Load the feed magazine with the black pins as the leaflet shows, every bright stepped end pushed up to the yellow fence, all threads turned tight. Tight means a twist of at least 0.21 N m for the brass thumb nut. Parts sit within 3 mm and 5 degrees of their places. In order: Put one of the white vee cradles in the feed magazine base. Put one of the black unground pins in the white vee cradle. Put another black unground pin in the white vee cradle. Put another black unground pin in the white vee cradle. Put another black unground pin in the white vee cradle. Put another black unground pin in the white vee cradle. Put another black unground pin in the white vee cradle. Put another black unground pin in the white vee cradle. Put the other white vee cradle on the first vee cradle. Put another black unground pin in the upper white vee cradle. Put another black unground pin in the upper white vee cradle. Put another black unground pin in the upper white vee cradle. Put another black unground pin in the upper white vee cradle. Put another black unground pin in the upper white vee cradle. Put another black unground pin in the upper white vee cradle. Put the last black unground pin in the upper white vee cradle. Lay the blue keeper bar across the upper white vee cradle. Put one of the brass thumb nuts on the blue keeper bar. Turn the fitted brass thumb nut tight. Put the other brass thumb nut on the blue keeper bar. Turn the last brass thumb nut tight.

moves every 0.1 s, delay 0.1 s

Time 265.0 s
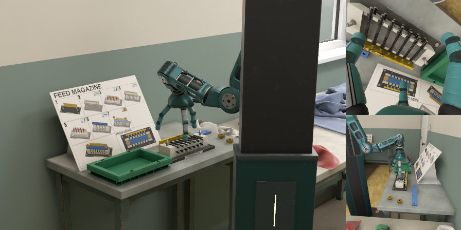C515 R501650750495600505430500429148t500416652i572542653m428542652e547608703

hold
Rt500503500i499499500m501499500
R501500503t500512500i494496500m506497500
R501500506500499501500t500512500i489494500m510494500
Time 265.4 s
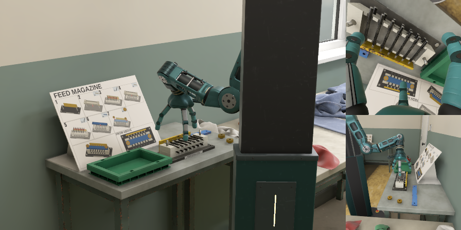C515 R501650750495600505430500429148t500417653i572542652m428542653e547608703

R503500513500496500500t500510500i490494500m510494500
R504500520500494500500t500506500i490494500m509495500
R506500527500493499500t500505500i490494500m509495500
R507500532501492499500t500505500i490494500m509495500
